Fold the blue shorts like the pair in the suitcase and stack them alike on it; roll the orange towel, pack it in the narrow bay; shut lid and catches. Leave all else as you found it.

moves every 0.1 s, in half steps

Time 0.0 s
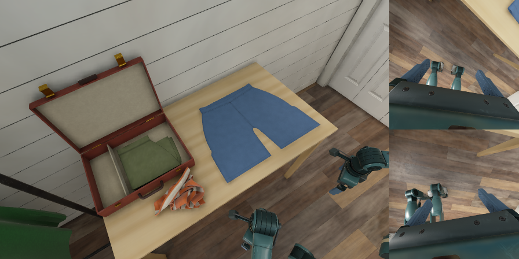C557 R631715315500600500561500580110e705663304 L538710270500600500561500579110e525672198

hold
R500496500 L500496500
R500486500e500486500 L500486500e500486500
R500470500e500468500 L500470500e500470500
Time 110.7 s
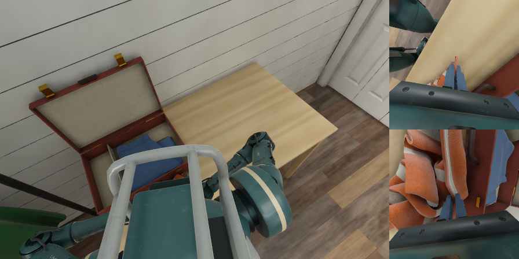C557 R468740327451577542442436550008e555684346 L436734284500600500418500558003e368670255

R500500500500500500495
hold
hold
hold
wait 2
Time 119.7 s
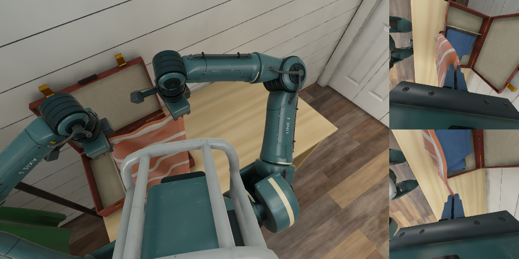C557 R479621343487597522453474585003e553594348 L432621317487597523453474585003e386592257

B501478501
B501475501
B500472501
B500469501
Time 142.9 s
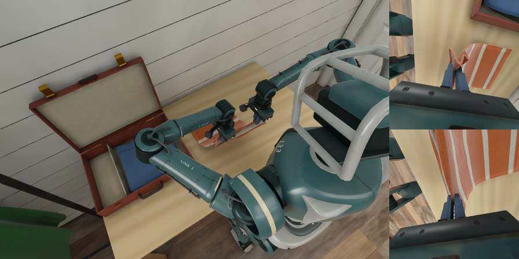C557 R559697384500600500452500587005e627630411 L518698362500600501452499588008e459625318

R497414508e507454490 L497412506
R498416507 L499416504
R499422504 L499422501499500499500
R500426500 L500426497
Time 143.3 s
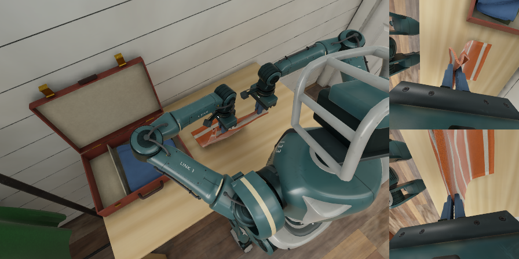C557 R558680386500600500451500587005e629621409 L517680363500600501452499588008e460616314

R503428494 L503428494
R506430489 L507428490
R509428486e506462486 L510428485
R510428482e507460485 L512430480
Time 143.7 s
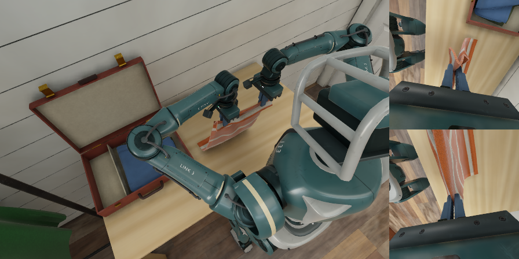C557 R559664384500600500451500587005e630615407 L518664361500600501452500588008e461610312

R512430478 L512430478
R512434478 L513432476e512464483
R512438478 L513438476
R512444478500502500500 L512444478
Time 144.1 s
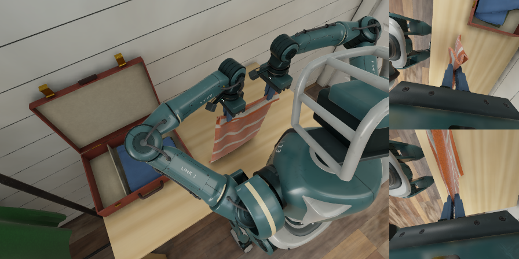C557 R562650379500600500451500587005e631608404 L521650356500600501452499588008e463603308

R512452480 L510452482
R509460486 L507460485
R506470489 L507470487
R503484494 L504482493
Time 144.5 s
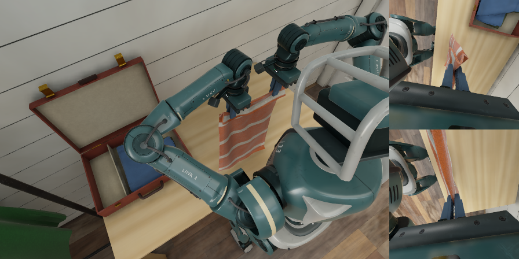C557 R564641375500600500452500588005e631604402 L523641353500600501452499587008e465599306

R501494499 L501494499
hold
hold
hold
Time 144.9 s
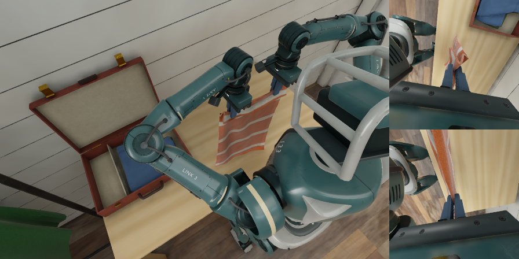C557 R564640375500600500452500588005e631603402 L523641353500600500452500587008e465599306

hold
hold
hold
hold
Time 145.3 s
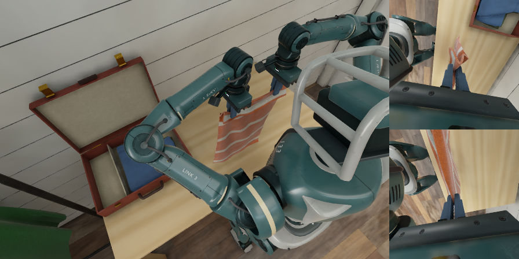C557 R564641375500600500452500588005e631603402 L523641353500600500452500587008e465599306

hold
hold
hold
hold
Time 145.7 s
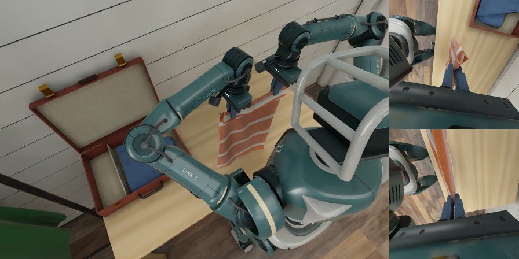C557 R564641375500600500452500588005e631603402 L523641353500600500452500587008e465599306

hold
hold
hold
hold
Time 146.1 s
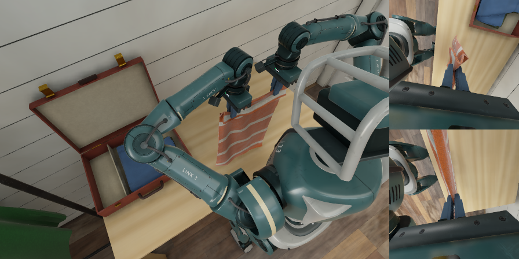C557 R564641375500600500452500588005e631603402 L523641353500600500452500587008e465599306

hold
hold
hold
hold
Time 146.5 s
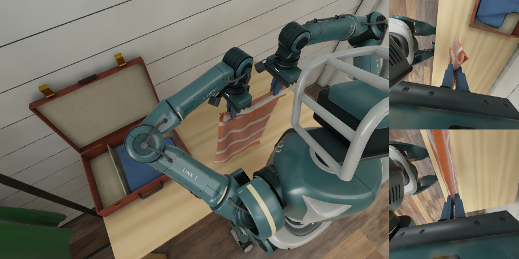C557 R564641375500600500452500588005e631603402 L523641353500600500452500587008e465599306

hold
hold
hold
hold
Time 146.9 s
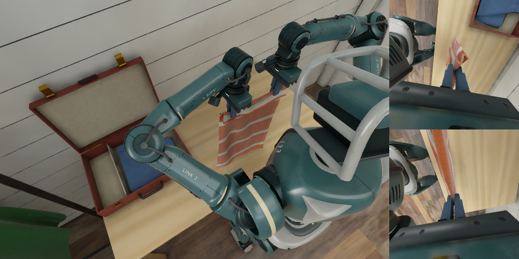C557 R564641375500600500452500588005e631603402 L523641353500600500452500587008e465599306

hold
hold
hold
hold
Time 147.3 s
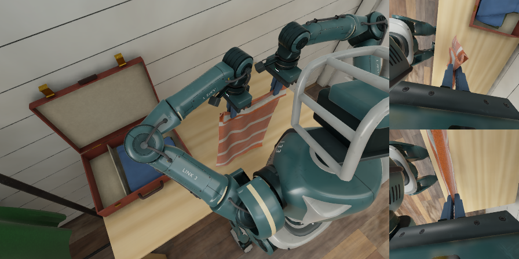C557 R564641375500600500452500588005e631603402 L523641353500600500452500587008e465599306

hold
hold
hold
hold
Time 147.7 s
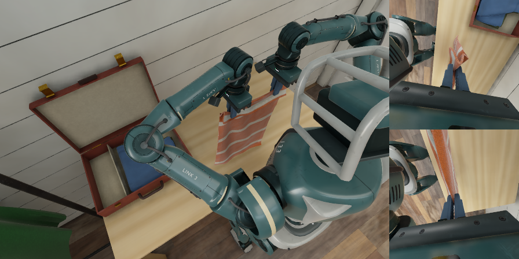C557 R564641375500600500452500588005e631603402 L523641353500600500452500587008e465599306

hold
hold
hold
hold
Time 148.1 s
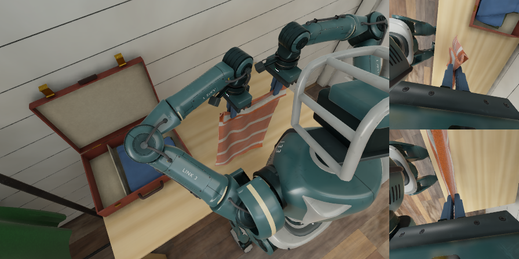C557 R564641375500600500452500588005e631603402 L523641353500600500452500587008e465599306

hold
hold
hold
hold
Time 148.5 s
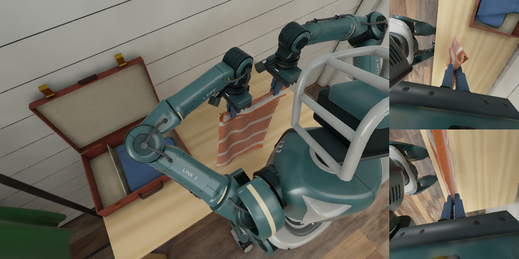C557 R564641375500600500452500588005e631603402 L523641353500600500452500587008e465599306

hold
hold
hold
hold
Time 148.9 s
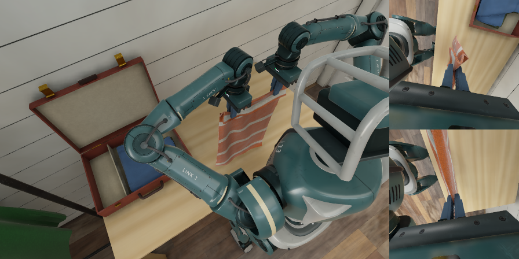C557 R564641375500600500452500588005e631603402 L523641353500600500452500587008e465599306

hold
hold
hold
hold
R500510497 L500510497
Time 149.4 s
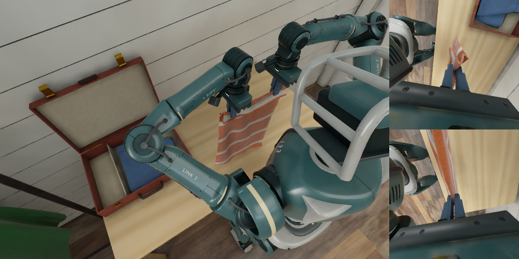C557 R564641375500600500452500588005e631603402 L523641353500600501452500587008e465599306

R501520496 L501520496
R503530494e506506503 L503528494
R506532494e507506502 L503532494
R503530494 L503532494
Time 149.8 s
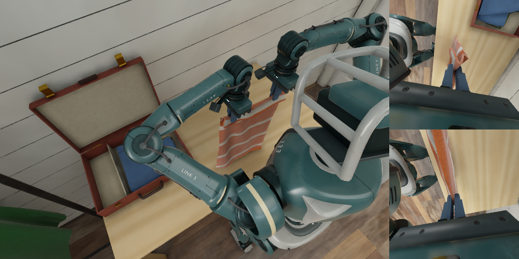C557 R565647374500600500452500588005e632605402 L524647351500600501452500587008e464601306

R503528497 L501530496
R499524504501500501500 L499524504501502501500
R493520513504500501500 L493520513503502503500e499502501
R487516524506502503500 L488516522506500503500
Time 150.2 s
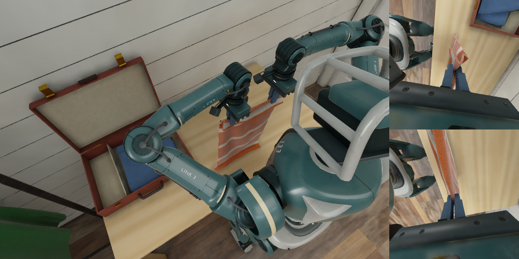C557 R564652375499600502452498588005e632607403 L523652353499600502452498588008e463603307

R482514531506502503500 L482514531506500503500
R481514538506500503500 L478514538506500503500
R477516542507500504500 L477514542506500503500
R475518543507500504500 L475516543506502503500
